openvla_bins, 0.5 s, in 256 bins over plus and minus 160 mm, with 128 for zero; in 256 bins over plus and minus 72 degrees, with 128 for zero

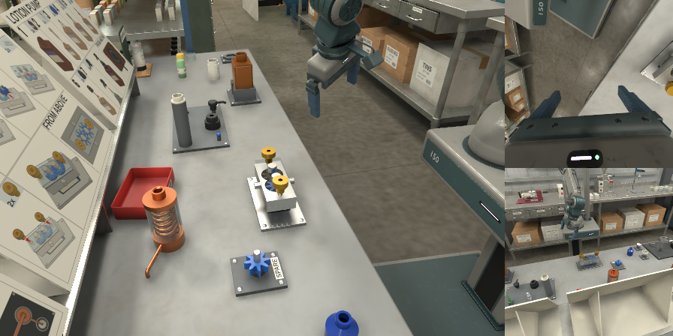R 175 -158 764, 17 53 83, -71 65 -26, 110. Base. Camera 1296, -4 -82 -57

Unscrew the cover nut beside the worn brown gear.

81 156 113 127 188 212 255 128 128 128
